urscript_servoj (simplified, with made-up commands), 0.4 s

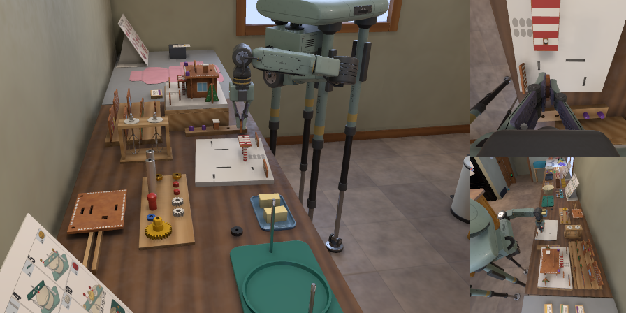R joints -89 103 71 125 69 97 85, 561 147 105, 0 0 -100, 83 -56 1, 5. Torso joints 603. Base. Camera 1472 1233 678, -56 -69 -45, -78 63 1
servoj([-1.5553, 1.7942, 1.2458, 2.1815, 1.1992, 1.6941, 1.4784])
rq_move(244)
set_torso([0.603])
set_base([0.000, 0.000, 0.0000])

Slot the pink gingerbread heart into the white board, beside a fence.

servoj([-1.6285, 1.7321, 1.3269, 2.2238, 1.2946, 1.6558, 1.5428])
rq_move(255)
set_torso([0.602])
